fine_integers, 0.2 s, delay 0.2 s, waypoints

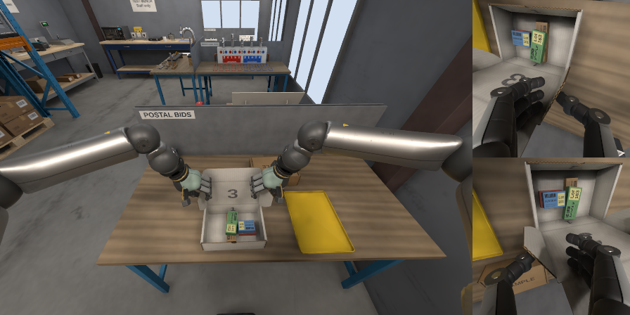R 536 -116 214, 19 27 -94, -5 96 27, 45, tips 0 -31 144, 23 32 146, 0 32 146, -23 34 146. L 530 120 215, 18 -29 -94, -5 95 -31, 17, tips 0 16 140, 23 -19 144, 0 -19 144, -23 -20 144. Base. Camera 141 -1 746, 75 -2 -67, -3 -100 0
53628,-11570,21358,-309,29201,4033,4531,0,-3142,14373,2303,3194,14568,0,3159,14557,-2303,3395,14570,53020,12034,21503,-1110,29311,-4547,1721,0,1571,14018,2303,-1893,14392,0,-1919,14399,-2303,-1999,14381,0,0,0

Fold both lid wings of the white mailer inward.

52901,-10975,21245,1375,29320,5126,2603,0,-1786,14119,2303,2444,14515,0,2409,14504,-2303,2443,14520,52565,11254,21548,-2530,29039,-6591,1409,0,1492,14123,2303,-1811,14494,0,-1835,14501,-2303,-1911,14489,-71,37,3
